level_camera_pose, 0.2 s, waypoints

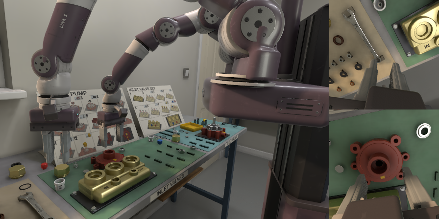R -193 288 737, 1 100 1, 61 -1 79, 62. L -254 226 460, 0 100 0, 98 0 22, 24. Base. Camera 378, 1 20 98, 100 -5 0
R452572434501600501561499579062 L436557365500600500598500522024 B500500500

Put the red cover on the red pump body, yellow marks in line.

R449572432500600500562499579062 L436556365500600500598500520024
